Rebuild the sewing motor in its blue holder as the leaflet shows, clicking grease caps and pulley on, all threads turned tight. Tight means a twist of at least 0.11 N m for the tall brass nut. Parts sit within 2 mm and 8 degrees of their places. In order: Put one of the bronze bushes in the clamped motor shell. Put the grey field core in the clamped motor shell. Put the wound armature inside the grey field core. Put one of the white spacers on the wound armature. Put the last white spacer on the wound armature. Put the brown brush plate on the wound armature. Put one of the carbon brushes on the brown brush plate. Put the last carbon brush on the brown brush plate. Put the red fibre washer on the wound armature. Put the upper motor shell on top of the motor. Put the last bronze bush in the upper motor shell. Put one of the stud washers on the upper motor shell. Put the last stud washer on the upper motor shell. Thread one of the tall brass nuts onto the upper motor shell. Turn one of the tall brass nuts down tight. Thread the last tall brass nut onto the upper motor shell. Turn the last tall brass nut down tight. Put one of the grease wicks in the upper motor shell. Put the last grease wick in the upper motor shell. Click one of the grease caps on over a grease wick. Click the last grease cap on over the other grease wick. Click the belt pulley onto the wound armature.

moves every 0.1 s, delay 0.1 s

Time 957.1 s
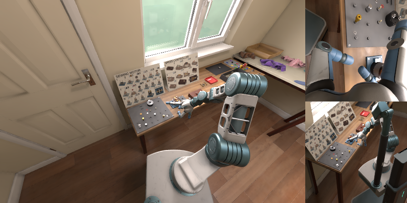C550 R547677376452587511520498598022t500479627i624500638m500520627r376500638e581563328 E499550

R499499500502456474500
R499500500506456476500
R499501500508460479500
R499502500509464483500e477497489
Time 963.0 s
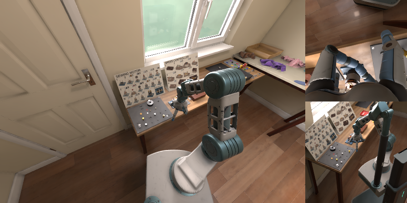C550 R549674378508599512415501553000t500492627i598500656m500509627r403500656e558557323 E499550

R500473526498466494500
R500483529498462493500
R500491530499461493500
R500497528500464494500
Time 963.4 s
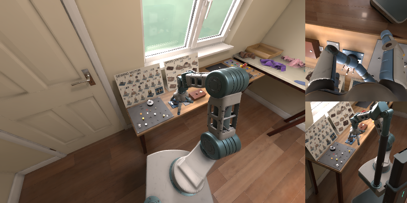C550 R550662389510599514401510502000t500492627i598500656m500509627r403500656e557556324 E499550

R500502525501468494500
R500508519502474495500
R500514513502481497500
R500515507502490499500
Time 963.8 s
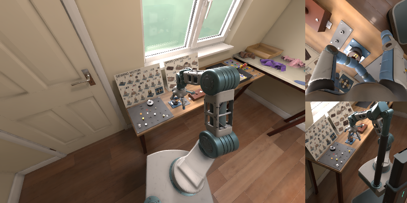C550 R550663398511598518409517463000t500492627i598500656m500509627r403500656e556559328 E499550

R500513503501496499500
R500507501
hold
hold
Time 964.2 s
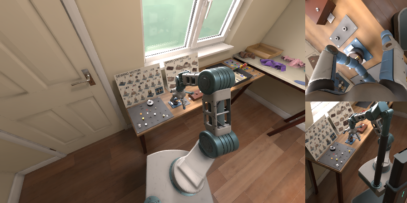C550 R550668401511597521413519454000t500492627i598500656m500509627r403500656e555561331 E499550

hold
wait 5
R500501500500500501500
R501503500e504504499
R501505501500500501500
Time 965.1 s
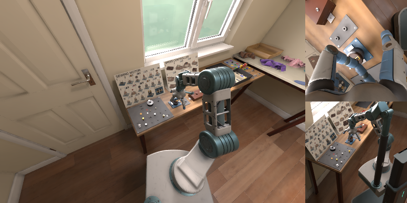C550 R550668401510597521413519454000t500492627i598500656m500509627r403500656e555561331 E499550

R501505500
R500505500499500501500
R500505500
R499504501t500503498m500494495
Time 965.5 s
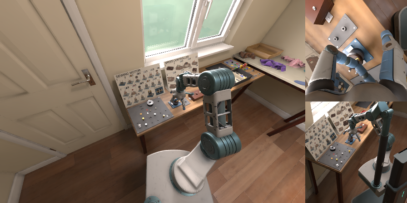C550 R550670401509598520413517454000t500492627i598500656m500509627r403500656e556563332 E499550

R498503502
R499503502
R500503501
R500503500
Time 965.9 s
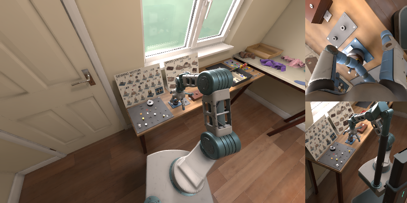C550 R549672401509598520413517454000t500492628i598500656m500509627r403500656e556564333 E499550

R499501499
R499501499500500502500
R499500499498500504500
R501501499496500506500
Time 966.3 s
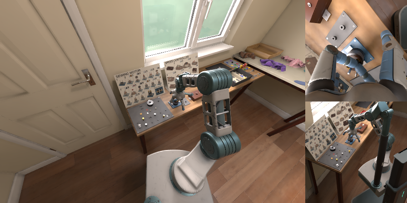C550 R549673401507598520413516454000t500492628i598500656m500509628r403500656e557564334 E499550

R501500500496499509500
R501500500496500510500
R501500500495500510500
R501501501496500507500
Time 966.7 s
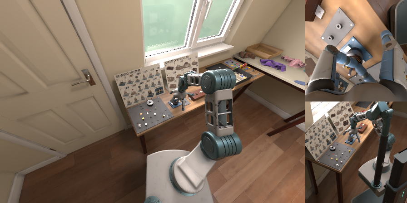C550 R549673401497599514412504453000t500492628i598500656m500509628r403500656e561565335 E499550

hold
hold
R500500500500500501500
hold
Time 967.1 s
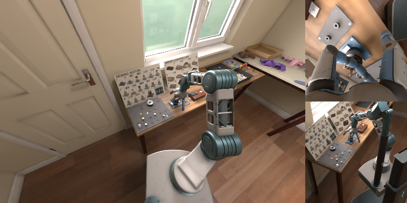C550 R549673401491599511412497453000t500492628i598500656m500509628r403500656e564566336 E499550

hold
hold
hold
hold
